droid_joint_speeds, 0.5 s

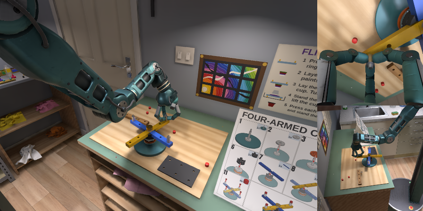R joints -26 30 75 -39 -97 -109, 528 148 91, -4 -1 -100, -59 80 2, 10, tips 0 -13 135, 12 7 135, -11 6 136. Torso joints 751. Base. Camera 115 -361 547, 51 70 -50, 80 -59 -1

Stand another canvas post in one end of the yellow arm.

[-0.01, -0.04, 0.08, -0.02, 0.00, 0.00, 1.00, 0.000, 0.000, 0.000, 0.000, 0.000, 0.000, 0.000, 0.000, 0.000, 0.000, 0.000, 0.000, 0.000]
